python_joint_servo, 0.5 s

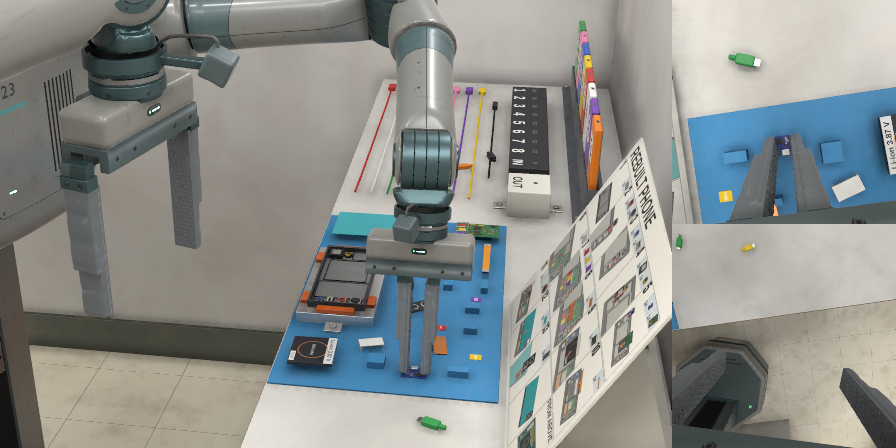R joints 120 54 -93 106 -66 106 -125, 523 -324 314, 0 0 -100, 0 -100 0, 128. L joints 98 25 -111 95 97 -60 -7, 639 56 16, 5 -19 -98, -96 -28 0, 16. Torso joints 620. Base. Camera 1047 -1011 768, -39 81 -44, 90 43 -1
right.servo_j([2.101, 0.946, -1.619, 1.855, -1.159, 1.845, -2.182])
right.gripper.move(0.128)
left.servo_j([1.709, 0.432, -1.944, 1.657, 1.698, -1.044, -0.117])
left.gripper.move(0.016)
torso.move(0.620)
base.move(0.000, 0.000, 0.000)

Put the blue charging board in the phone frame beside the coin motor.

left.servo_j([1.723, 0.456, -1.945, 1.693, 1.695, -1.049, -0.097])
left.gripper.move(0.008)
